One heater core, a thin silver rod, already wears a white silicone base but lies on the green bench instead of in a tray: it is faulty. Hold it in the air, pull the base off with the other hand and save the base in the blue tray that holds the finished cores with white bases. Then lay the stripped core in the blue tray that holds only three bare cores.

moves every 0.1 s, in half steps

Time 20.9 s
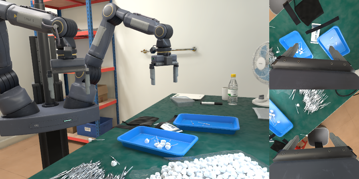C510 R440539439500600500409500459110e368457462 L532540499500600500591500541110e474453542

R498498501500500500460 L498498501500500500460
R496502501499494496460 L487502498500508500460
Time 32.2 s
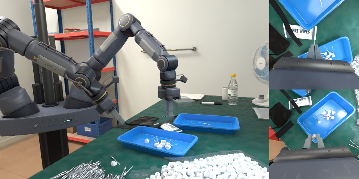C510 R485572459553583520532503405018e387482445 L537575480502600501539500408003e495470529

R558526504491510522500 L615506527499504496500
R547540503492508522500 L612508526501506497500
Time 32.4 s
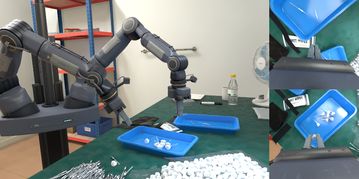C510 R491574459546587516529502404018e396484451 L549575483503600501538500407003e499475529

R538554500492508522500 L615512527501506497500
R521560499491510522500 L609514524
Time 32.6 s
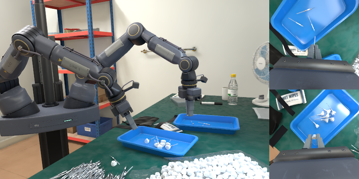C510 R496580459539591513526502403018e404489455 L561577486503600501535500406003e505482528

R508556499490510520500 L608516525499504498500
R499550498493508517500 L598518522499504498500
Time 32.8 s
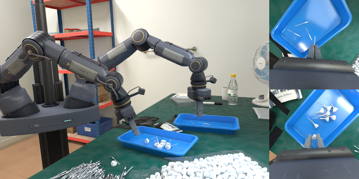C510 R497586459532594508522501402018e409494460 L573579488503600501534500406003e509490527

R495540497496504512500 L580520517
R495526497 L553514512501502496500
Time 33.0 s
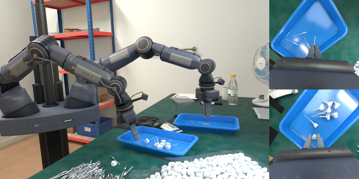C510 R497591459528596506520500402018e412497462 L582581490503600501533500406003e513500525

R496514501499500503500 L532508508
L514502504
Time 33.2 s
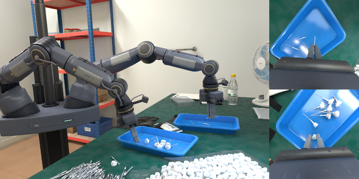C510 R497593458527596506520500402018e412498462 L586583491504600501533500405003e514504524

R497500503
L498496501
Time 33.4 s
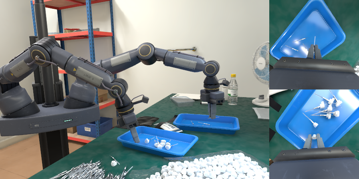C510 R497593459527596505520500402018e413498462 L586583491504600501533500405003e515505523

hold
R498498501
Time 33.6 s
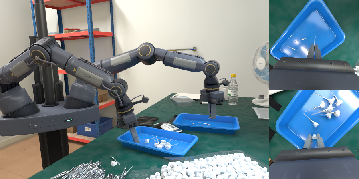C510 R497593459527596506520500402018e413498462 L586583491504600501533500405003e515505523

hold
hold
L494496502
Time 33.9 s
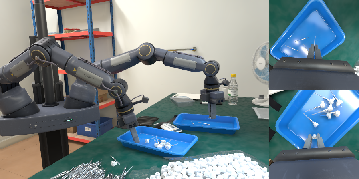C510 R497593459527596506520500402018e413498462 L586583491504600501533500405003e515505523

R496498499
hold
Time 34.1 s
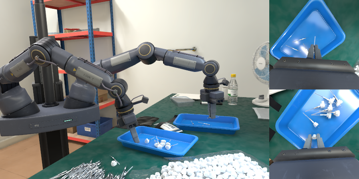C510 R497593459527596506520500402018e413498462 L586582491505600501533500405003e514505524

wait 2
R498498501500500500511
hold
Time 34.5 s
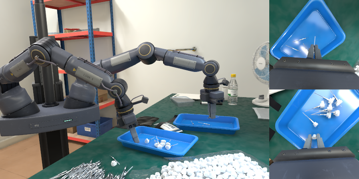C510 R497593458527596506520500402018e412498462 L586582491504600501533500405003e514505524

hold
hold
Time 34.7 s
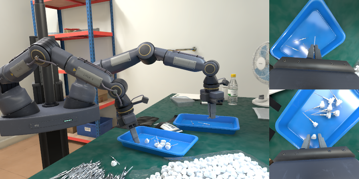C510 R497593458527596506520500402029e412498462 L586582491504600501533500405003e514505524

R496494501 L496500501
R496476501 L496514501
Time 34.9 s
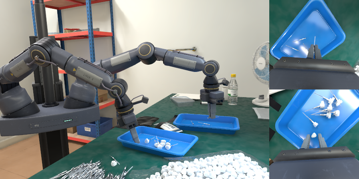C510 R497593458527596506520500402029e412498462 L586583491504600501533500405003e514505524

R492454501 L496532501
R480430496 L496544501
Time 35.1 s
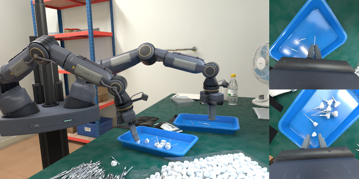C510 R496589458527596506520500402029e411495462 L586586491504600501533500405003e515506523

R466418494 L498546501
R462426494 L499536503
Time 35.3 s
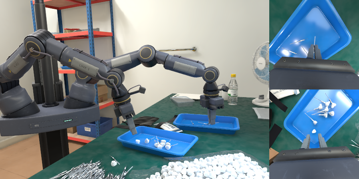C510 R493580458527596505520500402029e407489461 L586591491504600501533500405003e515509523

R467450496 L499524503
R480476498
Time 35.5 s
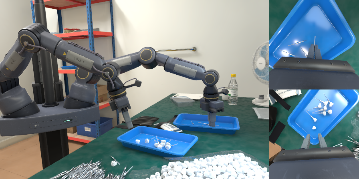C510 R490575457527596505520500402029e404484461 L586594491504600501533500405003e516511523

hold
hold
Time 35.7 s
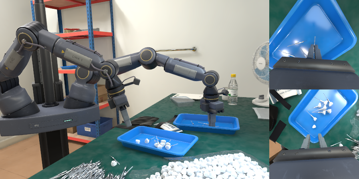C510 R489574457527596506520500402029e403483461 L586594491505600501533500405003e516511523

hold
L496498501500500500514
hold
